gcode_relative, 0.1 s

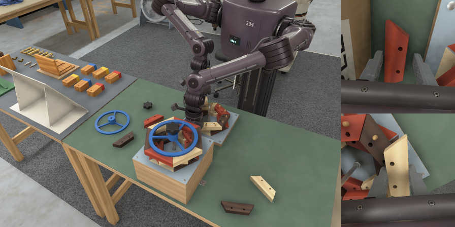R 392 -25 74, 0 0 -100, -25 -97 0, 32. L 561 79 19, 16 5 -99, -95 -28 -16, 49. Base. Camera 1103 593 822, -49 -58 -65, -73 68 -5

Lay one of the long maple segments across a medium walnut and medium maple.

T1 G91 G1 X0.0 Y0.0 Z0.0 A-0.2 B-0.1 C0.0 S0.2
T2 G91 G1 X0.0 Y-0.3 Z0.0
